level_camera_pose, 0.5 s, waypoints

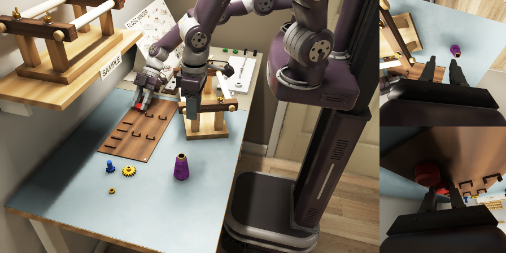R -189 680 973, -33 75 -57, 87 0 -50, 33. L 17 500 695, 0 100 0, -26 0 -97, 36. Base. Camera 700, 1 63 78, 100 -1 0
R453670493467575443587500450033 L504625424500600500474500403036 B500500500

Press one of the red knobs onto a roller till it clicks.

R453666494467575443586500449023 L504626425499600501468501405000
